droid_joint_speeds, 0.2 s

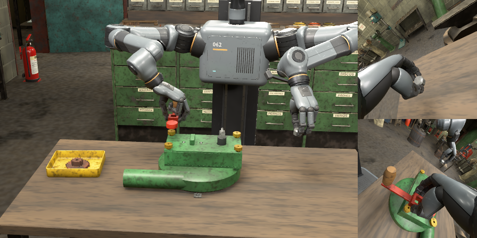R joints 77 73 -66 100 129 -73 -54, 536 -161 186, -7 -1 -100, -9 100 -1, 27, tips 16 25 123, 25 68 124, 6 68 124, -13 42 57. L joints 88 84 -88 125 60 -74 93, 586 250 198, 1 0 -100, -90 -43 -1, 22, tips 16 -28 123, 25 -67 124, 6 -65 124, -14 -43 56. Torso joints 580. Base. Camera 1935 142 763, -91 -18 -38, -20 98 0

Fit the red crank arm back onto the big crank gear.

[0.21, -0.50, -0.04, -0.16, -0.14, 0.12, 0.34, 0.88, 0.000, 0.000, 0.000, 0.000, 0.000, 0.000, 0.000, 0.000, 0.000, 0.000, 0.000, 0.000, 0.09, -0.08, 0.03, 0.01, 0.08, -0.31, 0.28, 0.93, 0.000, 0.000, 0.000, 0.000, 0.000, 0.000, 0.000, 0.000, 0.000, 0.000, 0.000, 0.000, 0.006, 0.000, 0.000, 0.00]
